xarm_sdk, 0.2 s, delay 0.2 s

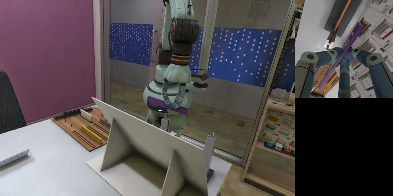R 426 248 256, 0 -1 -100, 99 -14 0, 1, tips 0 -12 146, 6 4 145, -5 4 145. Base. Camera 994 461 491, -82 -47 -34, -52 85 7
arm.set_servo_cartesian([426.3, 248.4, 255.6, -180.0, 0.8, 81.9])
arm.set_gripper_position(7)
arm.move_thumb(0.0, -11.9, 146.1)
arm.move_index(6.2, 4.4, 144.6)
arm.move_middle(-4.5, 4.4, 145.3)
base.move(0.0, 0.0, 0.0)

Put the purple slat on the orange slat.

arm.set_servo_cartesian([417.8, 329.0, 240.3, -180.2, 0.2, 82.4])
arm.set_gripper_position(64)
arm.move_thumb(0.0, 6.9, 135.4)
arm.move_index(-13.4, -7.9, 129.4)
arm.move_middle(14.4, -8.6, 129.4)
